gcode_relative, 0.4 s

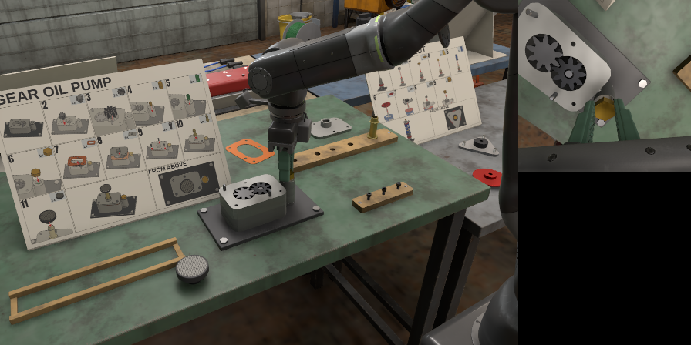R 503 190 928, 0 0 -100, 71 -71 0, 23. Camera -122 593 1401, 74 -40 -54, -49 -87 -3

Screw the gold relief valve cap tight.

G91 G1 X-0.6 Y-0.1 Z-0.1 A0.0 B-0.1 C-48.9 S17.5
